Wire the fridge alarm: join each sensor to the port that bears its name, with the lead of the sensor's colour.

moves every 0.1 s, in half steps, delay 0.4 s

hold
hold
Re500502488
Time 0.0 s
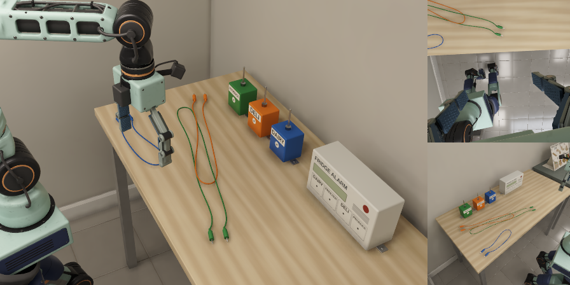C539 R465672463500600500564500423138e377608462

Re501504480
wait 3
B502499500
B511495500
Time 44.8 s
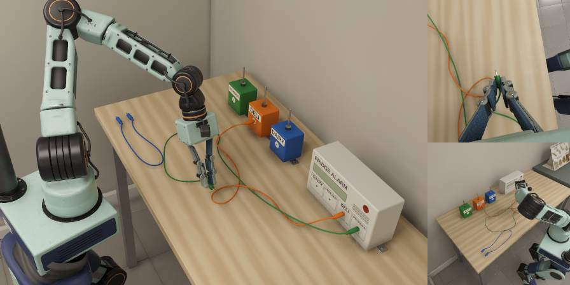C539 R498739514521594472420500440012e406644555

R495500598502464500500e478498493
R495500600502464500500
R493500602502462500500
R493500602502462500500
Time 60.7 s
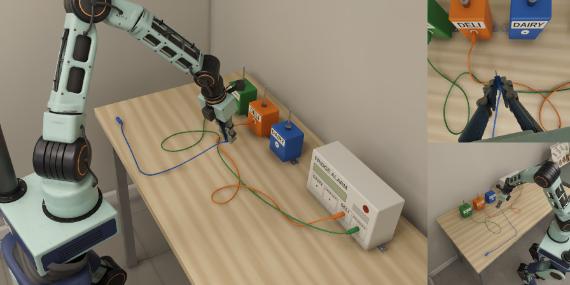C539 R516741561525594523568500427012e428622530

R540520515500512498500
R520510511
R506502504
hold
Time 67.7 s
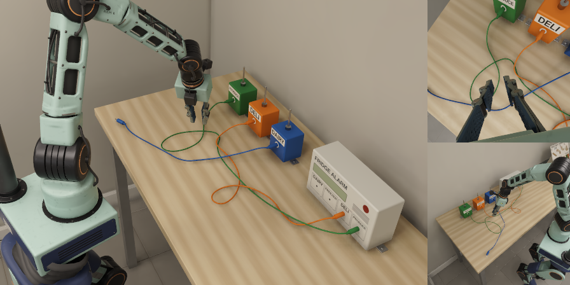C539 R488734578507594533598500480027e423615519

R425500532500464500500
R425500532500464502500
R425498530500464502500
R425500530500462502500e486502512
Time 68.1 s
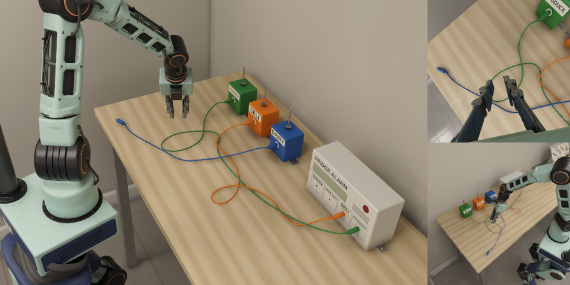C539 R471734585498594534600500507027e420614517

R427502530502464500500e485504516
R427504532502464500500e487506518
R427506532500464502500e489510520
R427512532500464502500
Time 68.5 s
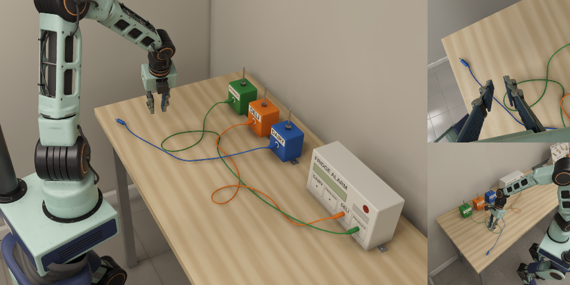C539 R453734592487594531593500538027e417614518

R431520530500466500500
R437528526500466500500
R459536519500474502500
R484536509502486502500
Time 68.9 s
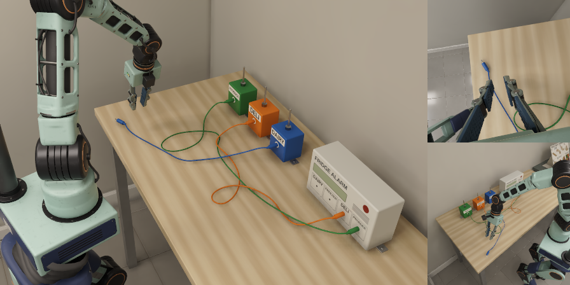C539 R436736599479594526578500562027e414616522

R496522502502494500500
R498508498
hold
hold
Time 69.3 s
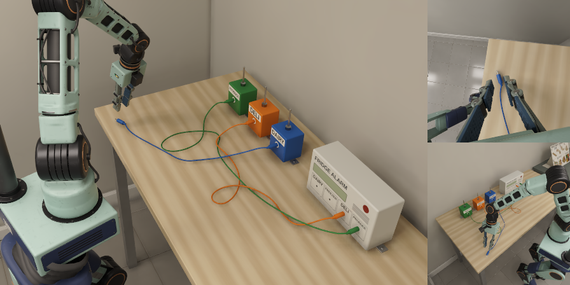C539 R425741604474594521563501577027e413620528

R500516500
R498534502
R498546502
R500546500e503520528
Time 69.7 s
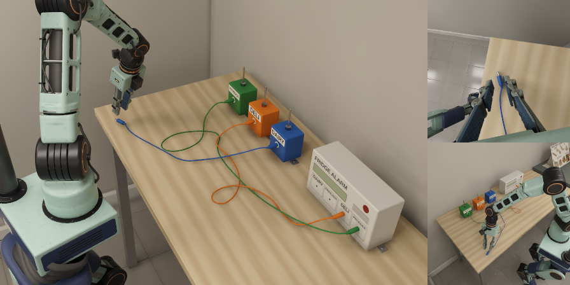C539 R424744604473594521561500579027e414621530

R500538500e501516524
R500526500e503512516
R500514500e504506508
Re502502502
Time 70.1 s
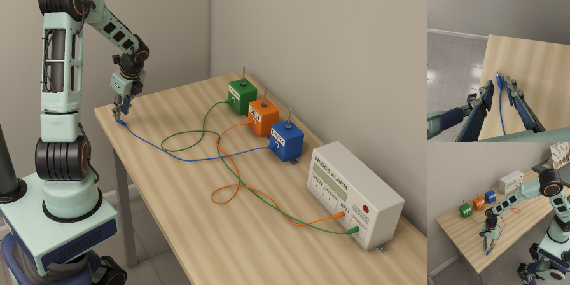C539 R424751604473594521561500579027e415623534

R500500500
R500500500500500500473
hold
hold
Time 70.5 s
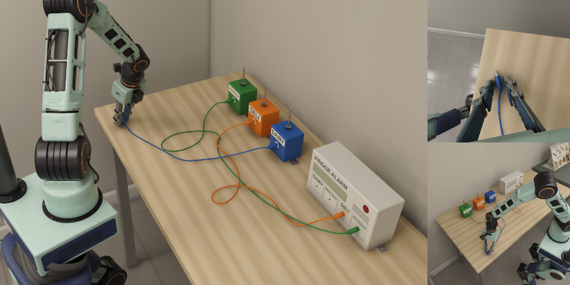C539 R424757604473594521561500579027e415626538

hold
hold
hold
hold
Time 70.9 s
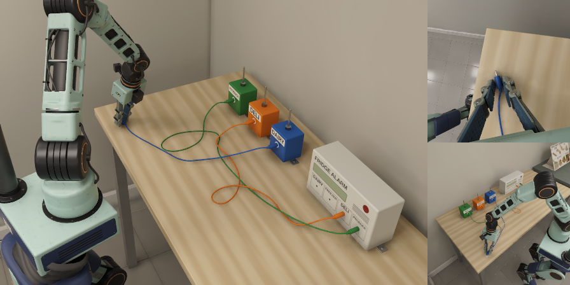C539 R424757604473594521562500579012e416626538

hold
R502474498500504500500
R508446492500510500500
R527432477500520500500
R549436462500528500500
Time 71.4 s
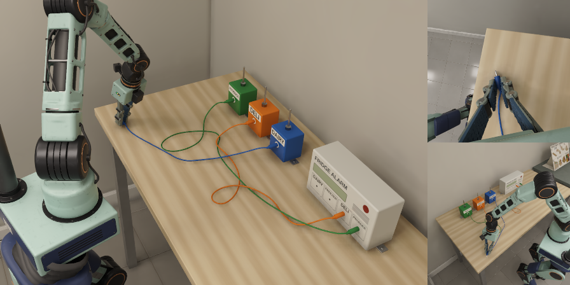C539 R424757604473594521562500579012e415626538

R568450448500532502500
R576468439500534502500e510474448
R578486439498534500500
R580494439498534498500
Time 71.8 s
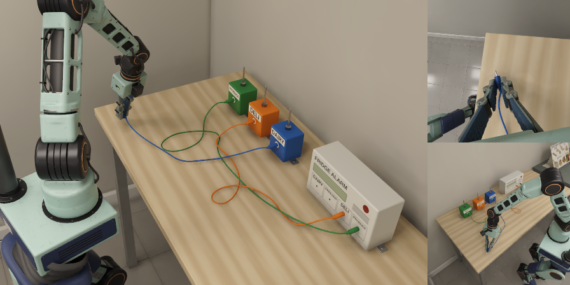C539 R428746601476594524570500571012e415618526

R580498437498534500500
R580500437498534500500
R582502437498534498500
R580502439498534500500
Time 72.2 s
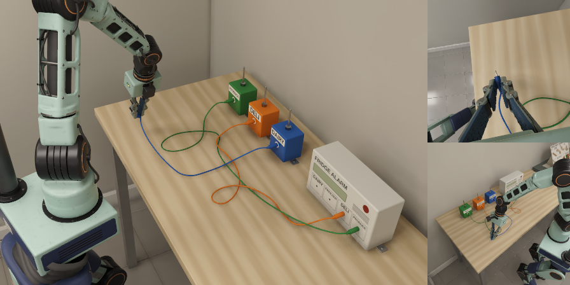C539 R443739589481594529584500554012e417614517

R580500437500534500500e512498488
R580500439500534498500
R580502439498534498500
R582500437498534500500
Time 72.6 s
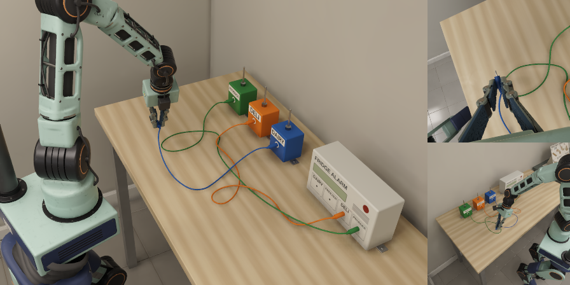C539 R463739574490594533596500527012e422612510

R582500439498534500500
R582500439498534500500
R578502439500534498500e522510515
R580502439500534498500e523512517
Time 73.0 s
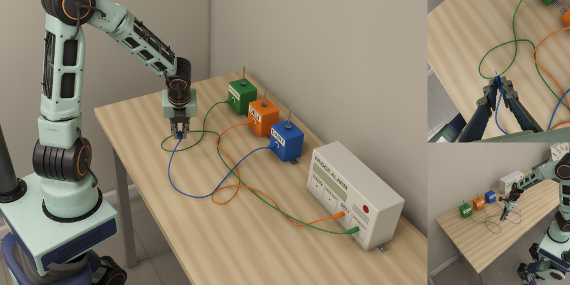C539 R479739561498594535600500504012e424612509

R580500441498534500500e529512517
R582500439498534500500e533514519
R582500439500534498500e535518519
R580500441500534498500
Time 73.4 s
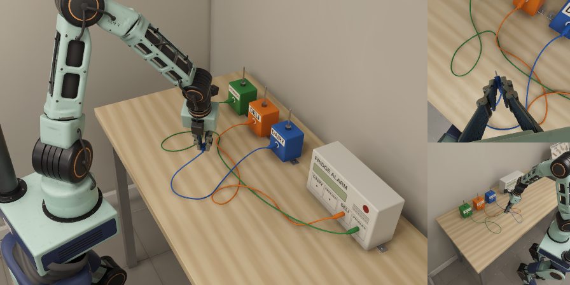C539 R497739547507594534597501478012e430613510

R580500439498536498500
R580502439498534500500
R582502443500534500500
R586504447500534498500e553536524
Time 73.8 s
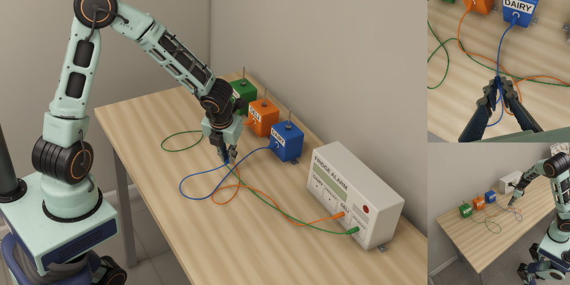C539 R515739534515594531589501453012e437617515

R590510455498534498500
R591514467498534498500
R589520481500532498500
R580524497500526498500
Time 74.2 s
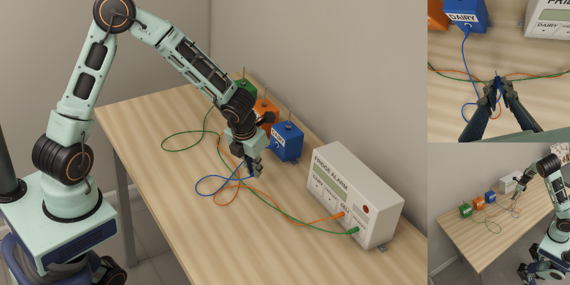C539 R533740521522594525573501432012e448622518

R562524510500516498500
R542520515500510498500
R520510511e510520514
Re500506508
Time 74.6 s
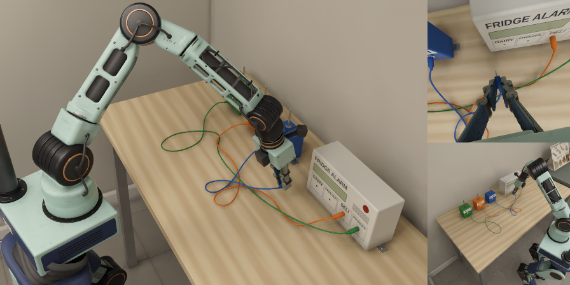C539 R555744513528594517551501414012e464636525

R500500502500500498500
hold
hold
hold
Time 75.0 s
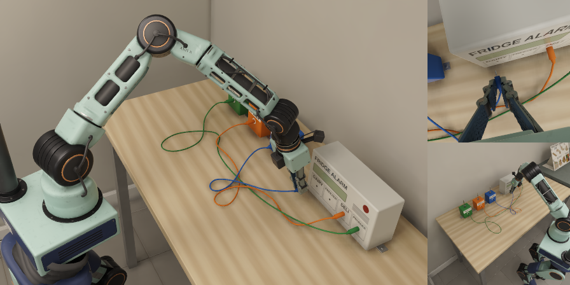C539 R563747515529594515545500411012e468641527

R504498498
R508498496
R510500496
R512500496
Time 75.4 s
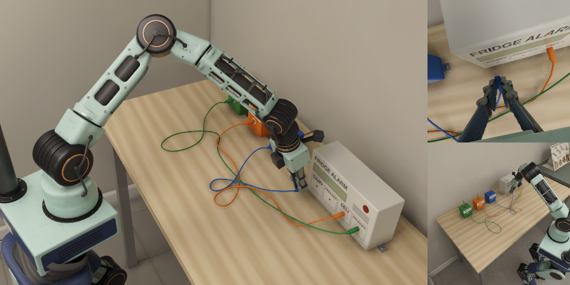C539 R563747515530594516545500411012e467641527

R510500498
R510500498
R510500502
R510500504
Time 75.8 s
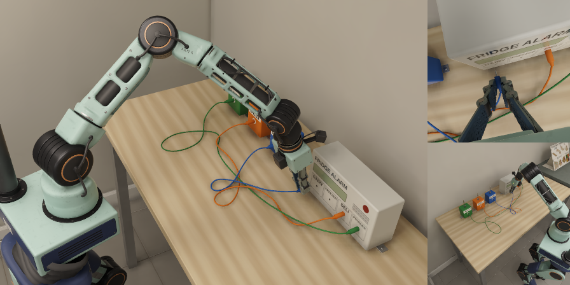C539 R565747514530594515545500411012e468642527

R510500504
R510500504
R510500506
R510500506
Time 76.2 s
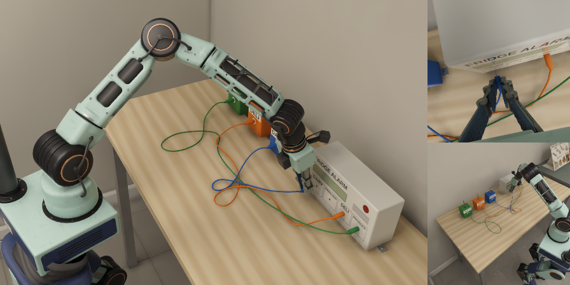C539 R567747514530594516546500411012e470643527

R512498506
R512498506
R514498506
R514498508
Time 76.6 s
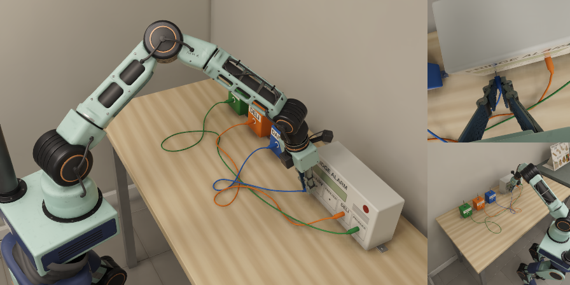C539 R569747515530594515545500411012e471645527

R516498509
R518498511
R520498511
R520498511
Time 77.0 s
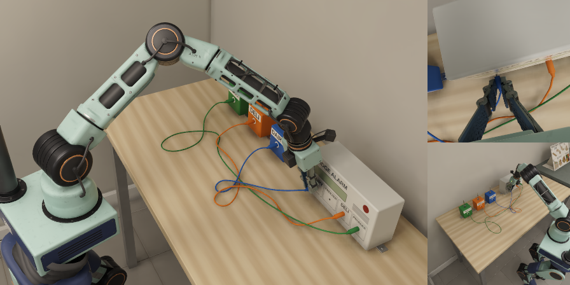C539 R570747516529594515545500411012e472646527

hold
hold
R508498504
R498498500
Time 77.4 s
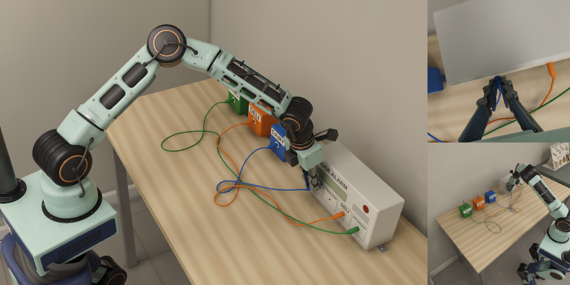C539 R571747516528595515546500411012e473647527

R496498498
hold
hold
R500500500
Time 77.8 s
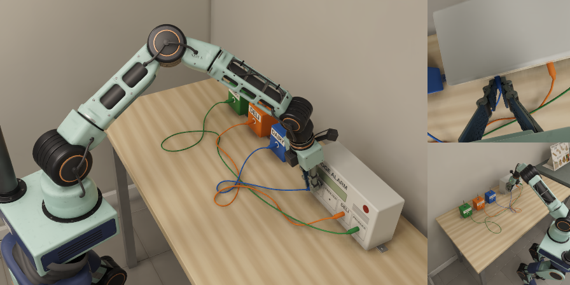C539 R571747516530594515545500411012e473646527

hold
hold
hold
R498500500500500500515
hold
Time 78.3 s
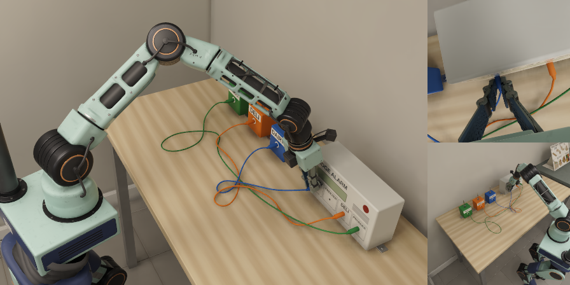C539 R571747516530594515545500411012e473646527

hold
hold
hold
hold
R496490498
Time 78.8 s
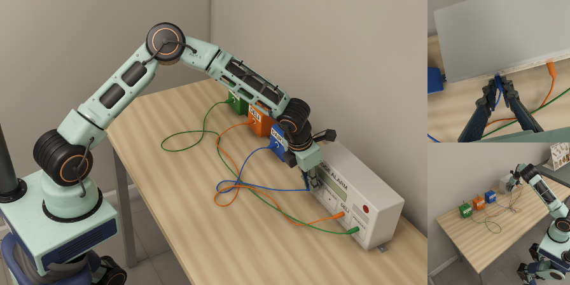C539 R571747516530594516545500411019e472646527

R486468492
R472446485
R461428479
R453420476500500502540e448448490
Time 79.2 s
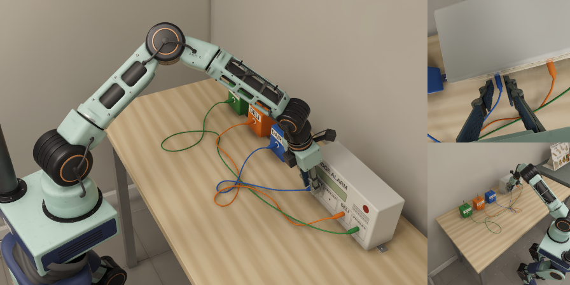C539 R571747516530594516545500411027e472646527

R449416472500500502540
R447420472500500502540
R449428472500500502540
R455440478498500502532
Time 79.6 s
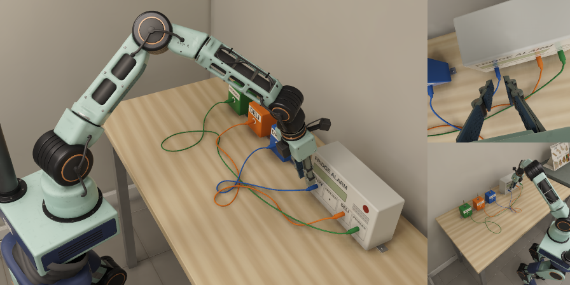C539 R564734513531594516545500411027e466637525

R465454483
R476472487
R492488494
hold
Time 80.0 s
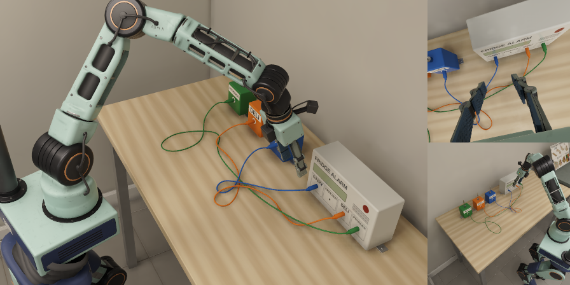C539 R553717507530594516545500411069e453626520

R500500500500500500500
R500500500
hold
hold
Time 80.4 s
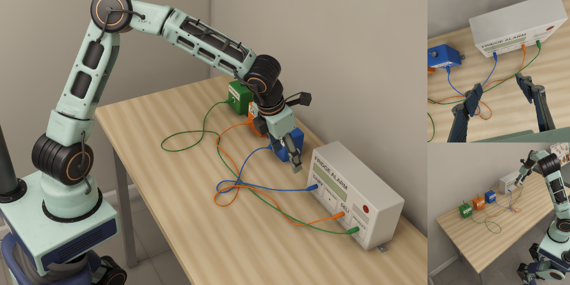C539 R549712505530594515545500411080e447621517

hold
hold
hold
hold
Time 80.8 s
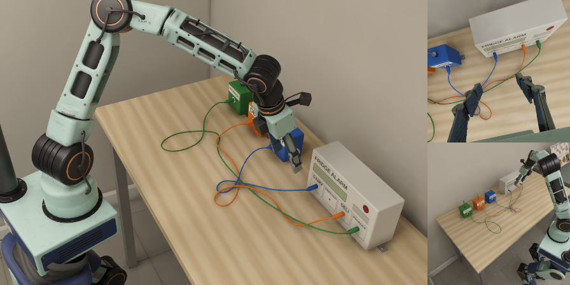C539 R549712505530594515545500411080e447621517

hold
hold
hold
hold
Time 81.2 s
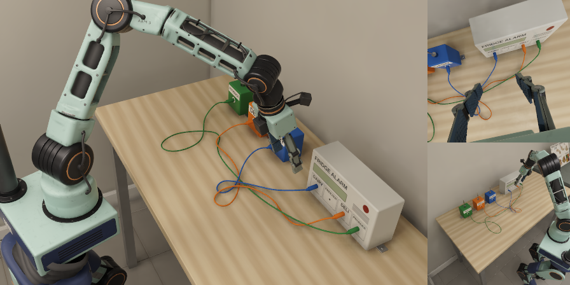C539 R549712505530594515545500411080e447621517

hold
hold
hold
hold
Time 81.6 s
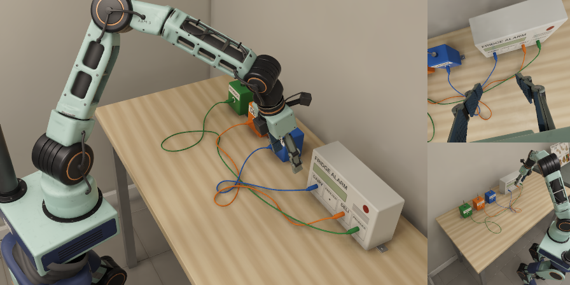C539 R549712505530594515545500411080e447621517

done
